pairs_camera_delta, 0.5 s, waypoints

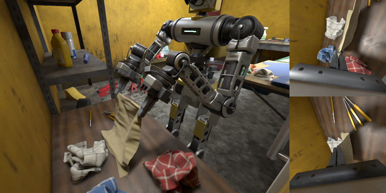R -121 -19 622, -46 89 -2, 68 37 63, 2. L -10 56 470, -57 81 12, 66 36 66, 2. Base. Camera 1269, -2 -89 -46

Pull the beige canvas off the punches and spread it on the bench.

R: position x=+94 y=+69 z=+105 rotation rx=+11.6 ry=+6.6 rz=-16.0 grip=-2 | L: position x=+94 y=+70 z=+104 rotation rx=+11.4 ry=+9.2 rz=-15.2 grip=-2 | base forward=+0 left=+0 turn_left=+0.0
